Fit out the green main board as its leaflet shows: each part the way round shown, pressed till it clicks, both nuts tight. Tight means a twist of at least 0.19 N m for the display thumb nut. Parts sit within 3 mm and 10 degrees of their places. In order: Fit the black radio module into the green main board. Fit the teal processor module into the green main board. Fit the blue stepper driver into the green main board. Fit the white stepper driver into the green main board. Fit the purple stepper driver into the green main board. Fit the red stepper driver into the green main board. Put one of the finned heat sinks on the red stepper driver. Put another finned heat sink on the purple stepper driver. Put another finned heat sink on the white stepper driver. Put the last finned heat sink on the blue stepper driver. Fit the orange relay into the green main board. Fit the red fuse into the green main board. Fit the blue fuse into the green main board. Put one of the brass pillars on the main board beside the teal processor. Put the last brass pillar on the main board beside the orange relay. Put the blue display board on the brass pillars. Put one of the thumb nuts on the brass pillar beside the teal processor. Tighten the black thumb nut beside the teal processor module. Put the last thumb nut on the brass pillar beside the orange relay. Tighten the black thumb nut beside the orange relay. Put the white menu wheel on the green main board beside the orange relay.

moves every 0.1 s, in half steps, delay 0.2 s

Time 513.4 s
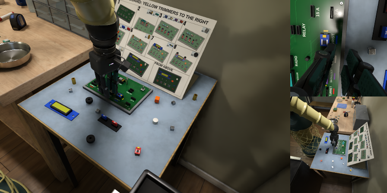C544 R479608366501600501425501434021e464466281

R563500390498560499500
R563498390500558500500
R563498392498558499500e494486439
R555502402498552499500
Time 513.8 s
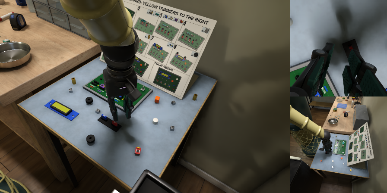C544 R490608346501600500406501467027e463462266

R545510424498542499500
R528516450498528499500
R513520477
R504518495
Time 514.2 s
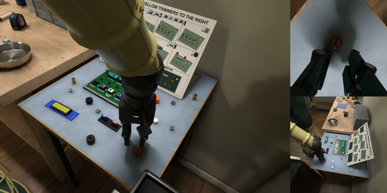C544 R504609322500600500401500510027e462460255

R500510500
hold
R497498501501502498500
hold
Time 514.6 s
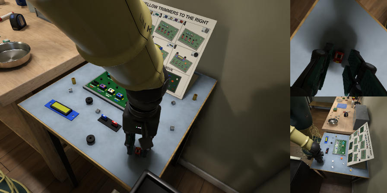C544 R505612319500600500401500516027e463461255

R499498502500500500500
R500500500
R500504500
R499512502500502500500
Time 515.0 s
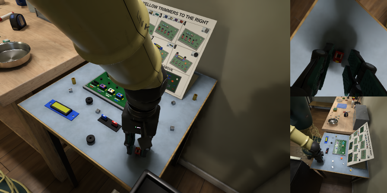C544 R505612319501600500401501517027e463461256

R499518502
R499520502
R500514500
R500508500
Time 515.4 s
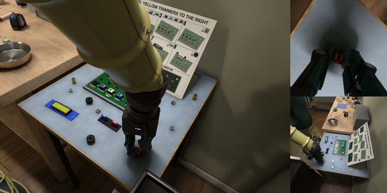C544 R505614319500600500401500517027e464462257

hold
hold
R497498501500500500480
hold
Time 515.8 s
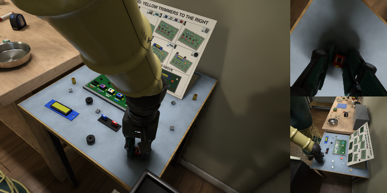C544 R505617319500600500401500517027e465463259

hold
hold
hold
hold
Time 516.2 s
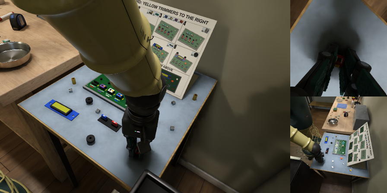C544 R505617319500600500401500517015e465463259

R497476503500502500500
R492454512500510500500
R472450542500534500500e465462533
R450464573498560499500e453460584
R436482599498578499500e441462628
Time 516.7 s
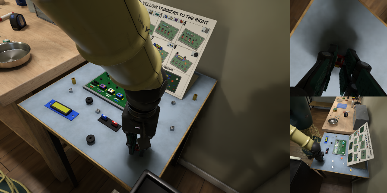C544 R505612320500600500402500520015e462460258

R428494612500590500500
R425498615500596500500
R425500615502596501500
R423500614502596501500
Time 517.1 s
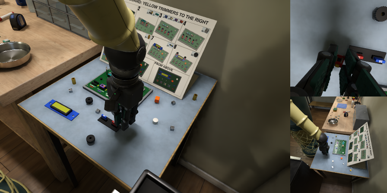C544 R492607339501600499427501568015e450452283

R422500616502596501500
R424498617502596501500
R427500614502594501500e404514606
R438500598502582501500
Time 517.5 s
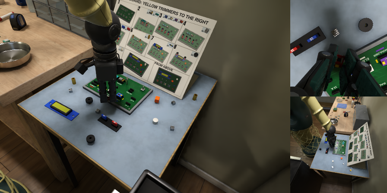C544 R476607364500600499490501600015e430451314

R449504576502564501500
R471510546502536501500
R488518517502514501500
hold
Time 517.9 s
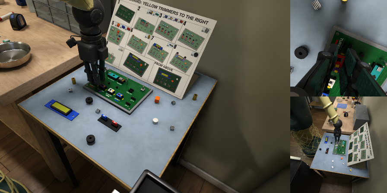C544 R464608383499600499544502590015e411454335

R503504499
R500500500
hold
hold
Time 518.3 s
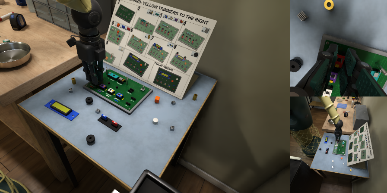C544 R461610387499600500554501584015e410456337

hold
hold
R500502500
R500506500
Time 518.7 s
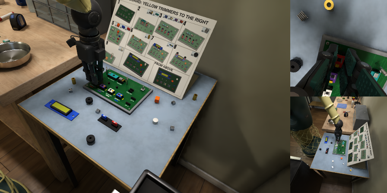C544 R461610387499600500554501584015e410456337

R500510500
R499512502
R499514502
R500514500
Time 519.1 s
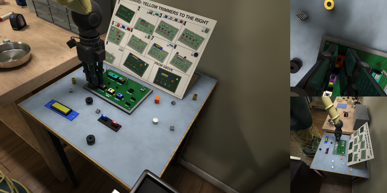C544 R461612387499600500554501584015e411457338

R500514500
hold
hold
R500502500
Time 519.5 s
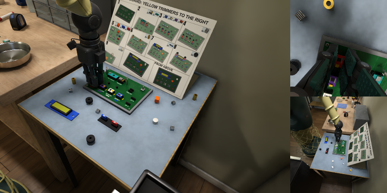C544 R461613387499600500554501584015e412458338

R500498500
R500496500
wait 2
R500496500500500500515
R500496500500500500506
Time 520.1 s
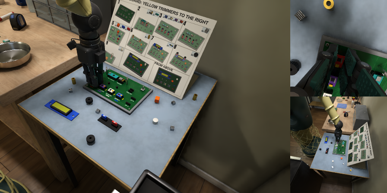C544 R461613387499600500554501584015e411458338

hold
R500500500
hold
hold
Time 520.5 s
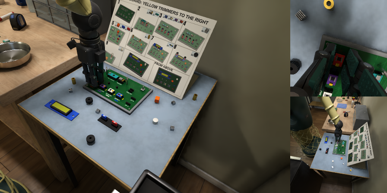C544 R461612387499600500554501584021e411457338

R498492499500498500500
R496476499500496500500
R485472493500478500500
R467484486500448500500
R451496476500422500500
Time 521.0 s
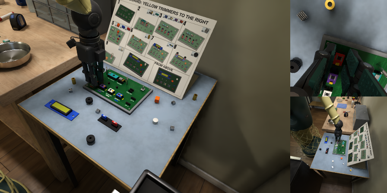C544 R461610387499600500553501585021e410456337

R442500472500406500500
R439502473500406500505
R448506478499418502500e528488465
R465514485499444502500e527498481
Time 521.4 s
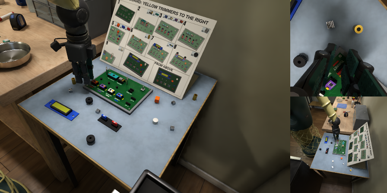C544 R453608383499600499513501599021e413451329

R482524490499474502500e520510502
R495522496500492500500e512512510
R498512499e506508506
hold
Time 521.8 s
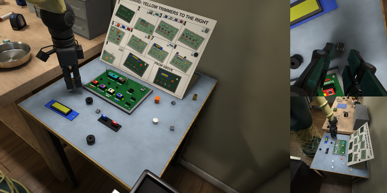C544 R443611379499600500461500592026e417450325

hold
R500504500500502500500
R500508500
R500516500
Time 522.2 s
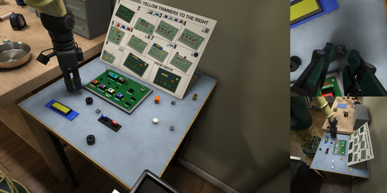C544 R443613379500600499460500592026e418451326

R500522500500502500500
R500520500
R500510500
R498504499
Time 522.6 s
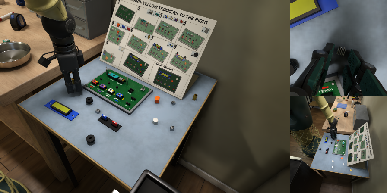C544 R443616379499600499461500592026e419453328

hold
R500500500500500500474
hold
hold
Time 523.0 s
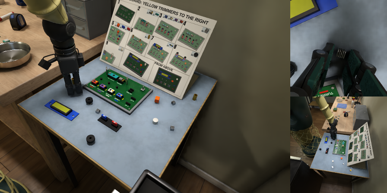C544 R443617379500600499461500592026e419454329

hold
hold
hold
hold
hold
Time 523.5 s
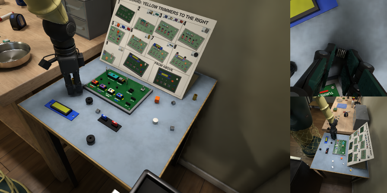C544 R443617379499600499461500592022e419454329

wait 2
R502478501500490500500
R505458504500476500500
R510450507500450500500
R515460513500424500500
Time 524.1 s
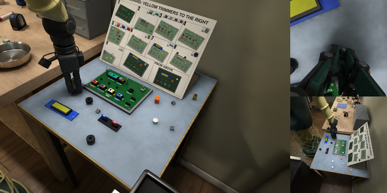C544 R444614379500600499456500590011e419453327

R521480519497408501500
R523494520497402501500
R522500517500400500500e580530458
R520500517502398501500
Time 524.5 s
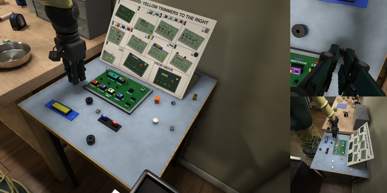C544 R447608382500600498414501551011e427451318

R522500517502398501500
R521500519502400501500
R521502519500400500500
R520500517501404498500
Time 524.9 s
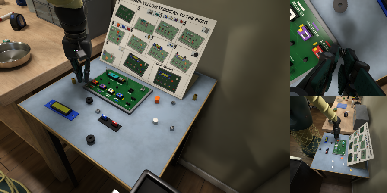C544 R452607386500600500402500478011e444458309

R517500514502418501500e556544467
R514500510502436501500e546538474
R508506507500462500500e526526489
R501510503
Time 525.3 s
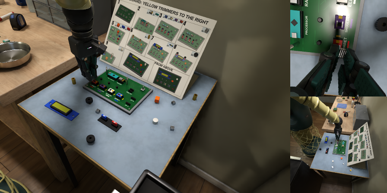C544 R457607389500600501436501423011e458468301

R497508501
hold
R500500500500500500500
hold
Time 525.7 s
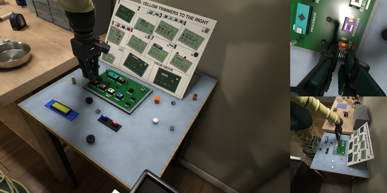C544 R457609390501600500445501416011e461471300

hold
hold
R500502500499498502500
R500504500
R500506500
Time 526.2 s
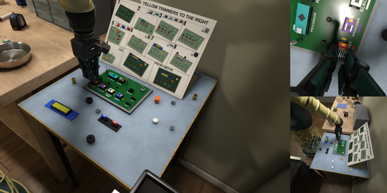C544 R457609390500600500445501416011e461471300

R498506499
R498506499
R500504500
R500504500
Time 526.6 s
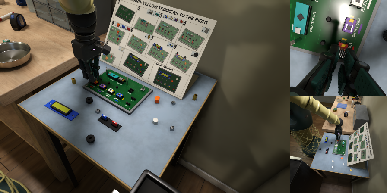C544 R457610390500600500446500416011e462472300

hold
hold
R500502500
R500500500
R500498500
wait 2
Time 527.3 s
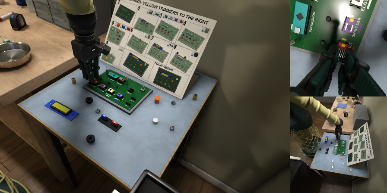C544 R457610390500600500446500416011e462472300

R500498500500500500514
R500498500500500500507
hold
hold
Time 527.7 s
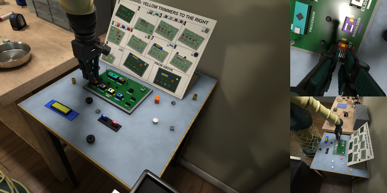C544 R457610390499600500446500416011e462472300

R500490500
R505472497
R523466486500496500500
R552478466500490500500
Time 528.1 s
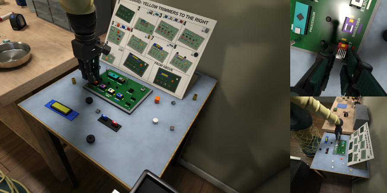C544 R457609390499600500446500416018e462472300

R583492448500486500500e538516430
R605500438500484500500e546526418
R614500430501482498508e546530412
R614500429501482498500e542532412
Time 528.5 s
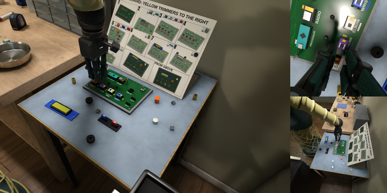C544 R468604383500600500451500413018e466472289

R614498430500482500500e536534417
R614500430498480499500e532536422
R614502430499480497500e529536427
R614500430501482498500e526536430
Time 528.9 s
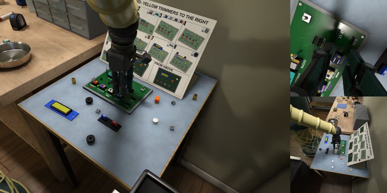C544 R489604370500600501462501407026e475479270

R614500430501482498500e522538436
R614500430501480498500e518538441
R603508438499482497500e518540455
R585524449499486497500
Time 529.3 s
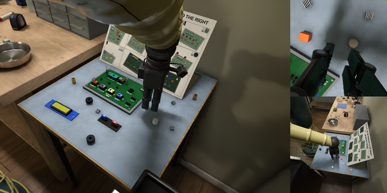C544 R514604354500600501476501403026e481487254

R556534467500490500500
R526534485
R505524497
hold
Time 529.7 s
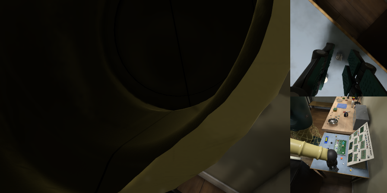C544 R536609341499600501488501401026e485496247

R497500501499500497500
hold
hold
hold
